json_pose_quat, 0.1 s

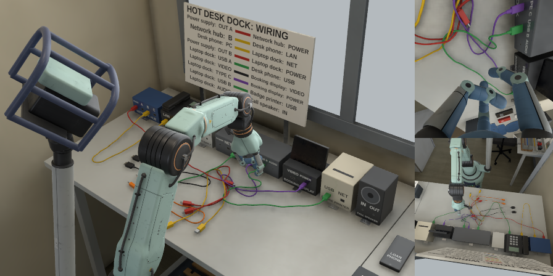R 538 41 115, 13 -12 -98, 69 -70 18, 28, tips 0 29 102, 16 9 146, -16 10 146. Base. Camera -501 -759 1179, 59 56 -58, 65 -76 -7
{"arm": {"position": [0.538, 0.041, 0.115], "rotation": [0.082, 0.921, 0.380, 0.036], "gripper": 0.028, "thumb": [0.000, 0.029, 0.102], "index": [0.016, 0.009, 0.146], "middle": [-0.016, 0.010, 0.146]}, "base": [0.000, 0.000, 0.000]}

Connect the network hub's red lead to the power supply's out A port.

{"arm": {"rotation": [0.082, 0.921, 0.380, 0.037], "thumb": [0.000, 0.029, 0.103], "middle": [-0.017, 0.010, 0.146]}, "base": [0.000, 0.002, 0.000]}
